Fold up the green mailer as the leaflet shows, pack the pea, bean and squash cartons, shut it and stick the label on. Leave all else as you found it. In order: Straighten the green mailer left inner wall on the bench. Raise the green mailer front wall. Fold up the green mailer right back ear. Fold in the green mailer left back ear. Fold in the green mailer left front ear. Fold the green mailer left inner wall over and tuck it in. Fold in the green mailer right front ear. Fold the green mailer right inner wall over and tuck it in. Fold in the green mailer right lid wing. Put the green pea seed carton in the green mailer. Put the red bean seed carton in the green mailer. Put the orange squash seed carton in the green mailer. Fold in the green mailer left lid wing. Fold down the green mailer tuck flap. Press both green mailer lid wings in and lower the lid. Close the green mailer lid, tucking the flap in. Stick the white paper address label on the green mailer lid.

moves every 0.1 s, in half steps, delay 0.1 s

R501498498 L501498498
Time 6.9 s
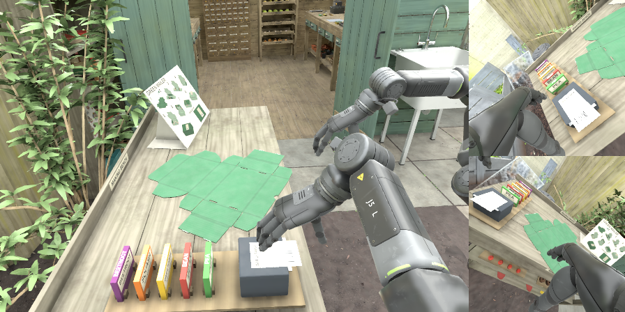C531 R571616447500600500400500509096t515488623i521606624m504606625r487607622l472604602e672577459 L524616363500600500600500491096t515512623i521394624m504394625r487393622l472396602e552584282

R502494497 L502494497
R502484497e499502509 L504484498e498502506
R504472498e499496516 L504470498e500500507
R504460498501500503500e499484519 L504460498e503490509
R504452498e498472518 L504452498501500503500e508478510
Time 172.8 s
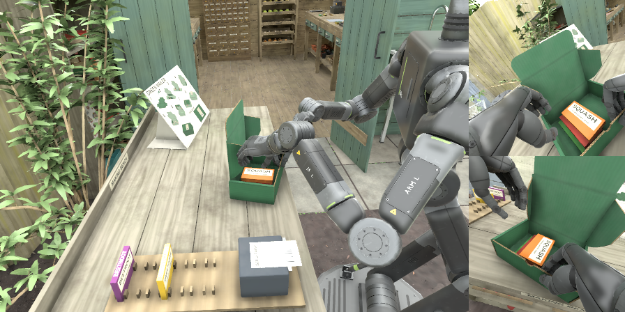C531 R535649486494590458401499511000t516539624i521552625m504550625r487547621l472549609e625626547 L512626456492594533584525452035t515479624i522430625m503428625r487427622l473425609e567622364

L493402553505498496500i499499500m501499500
L490402549504498498500
L489398544503498499500
L478400538503498502500
L467406538505496503500
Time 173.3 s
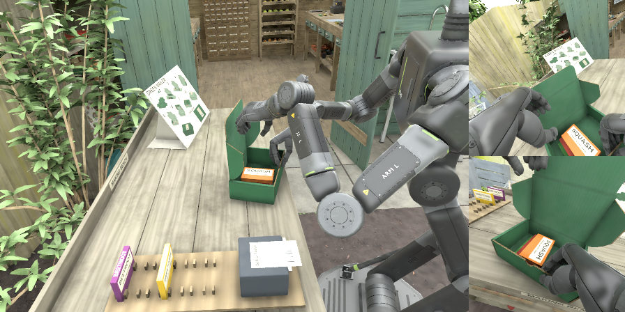C531 R535649486494590457401499511000t516539624i521552625m504550625r487547621l472549609e625626547 L511601467493593537586525454036t515479624i521428626m504428625r487427622l473425609e552615380

L452428535507492507500
L444454532506484512500
L448488522505476513500
L464512514505470513500
L481516506504478508500
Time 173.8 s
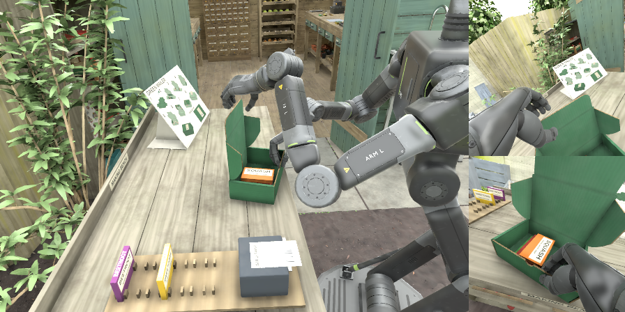C531 R535649486494590457401499511000t516539624i521552625m504550625r487547621l472549609e625626547 L500586475482590540588533465036t515479624i521428626m504428625r487427622l473425609e543606393

hold
hold
hold
L496514499t500497500i500504500m500503500r500503500l500502500e501502491
L490528500498500499500t500495500i500506500m500505500r500505500l500504500
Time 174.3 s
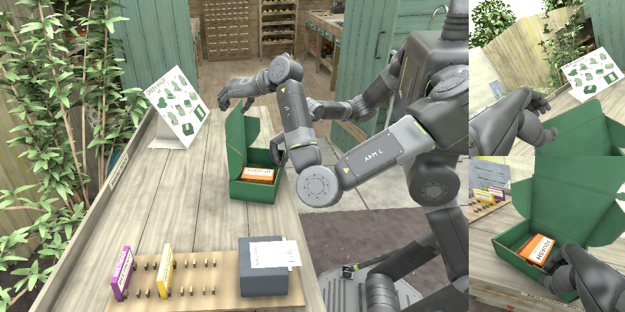C531 R535649486494590457401499511000t516539624i521552625m504550625r487547621l472549609e625626547 L497588476476589539590536474036t515479624i521428626m504428625r487427622l473425609e545608394

L487538501499500497500i500506500r500505500l500504500
L487534501499500497500t500496500i500506500m500505500r500505500l500505500
L492524502t500496500i500506500m500505500r500505500l500505500
L497508501t499496500i500506500m500505500r500505500l500505500
Lt499496500i500506500m500505500r500505500l500505500
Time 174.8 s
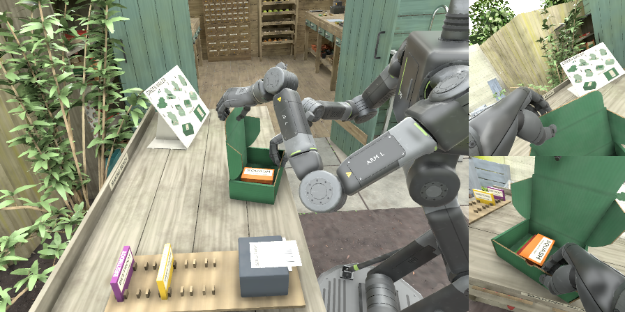C531 R535649486494590457401499511000t516539624i521552625m504550625r487547621l472549609e625626547 L494596476477589539590535474022t516472624i521437626m504435625r487435622l473431609e546611392

Lt500496500i500506500m500505500r500505500l500505500
Lt500495500i500506500m500505500r500505500l500505500
Lt500495500i500507500m500505500r500505500l500506500
Lt500495500i500506499m500505500r500505500l500506500
Lt500495500m500505500r500506500l500506500
